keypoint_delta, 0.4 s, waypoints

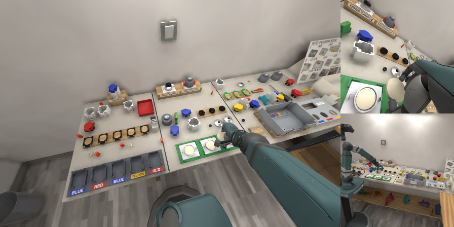R 260 535 228, 0 100 0, 26 0 97, 31, tips 15 16 108, 16 78 109, 6 45 65. Base. Head 76 55. Camera 633, 0 82 57, 100 0 0

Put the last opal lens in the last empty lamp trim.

R500500500503500515495500485t500503500i500497500m500500500 B579500499
